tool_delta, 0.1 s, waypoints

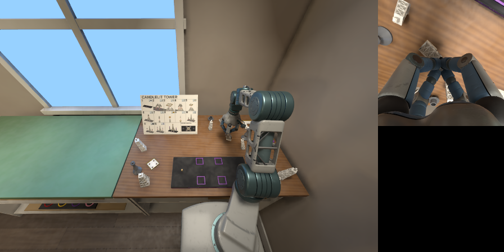R 261 629 579, 0 100 0, -93 0 36, 2, tips 0 -10 156, 10 0 157, 0 11 156, -10 0 157. Base. Head 0 45. Camera 753, 0 71 71, 100 0 0

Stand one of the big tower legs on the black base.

R504500491500500500498t500532473i454500452m500454453r546500452 B501500500
